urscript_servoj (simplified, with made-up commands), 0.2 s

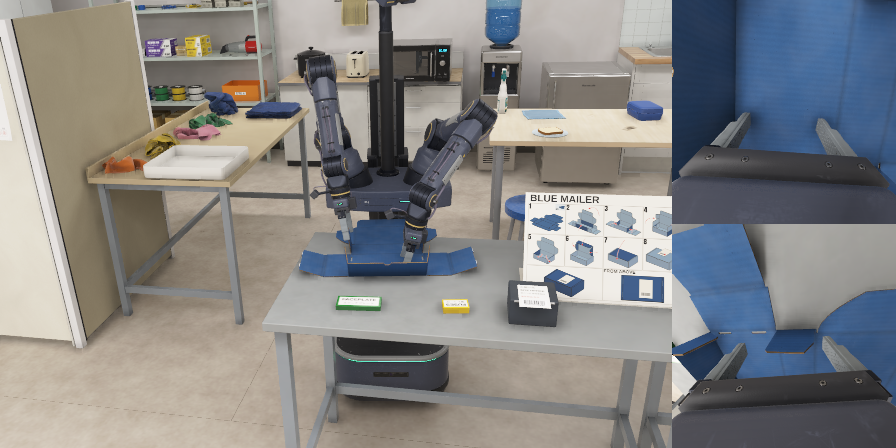R joints -25 38 -24 123 16 11 81, 414 -134 68, 21 16 -96, -98 4 -20, 109. L joints 6 62 22 86 -39 41 -54, 523 48 17, 0 -26 -97, -100 0 0, 95. Torso joints 538. Base. Camera 2330 0 912, -92 -8 -39, -7 100 -5
right: servoj([-0.4382, 0.6645, -0.4186, 2.1531, 0.2802, 0.1865, 1.4115])
right: rq_move(2)
left: servoj([0.1001, 1.0826, 0.3855, 1.5002, -0.6826, 0.7220, -0.9342])
left: rq_move(34)
set_torso([0.538])
set_base([0.000, 0.000, 0.0000])

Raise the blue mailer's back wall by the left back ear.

right: servoj([-0.4242, 0.6739, -0.4078, 2.1496, 0.2839, 0.1791, 1.4043])
left: servoj([0.1014, 1.1065, 0.3721, 1.5000, -0.6948, 0.6930, -0.9301])
set_torso([0.537])
set_base([0.000, 0.000, -0.0003])
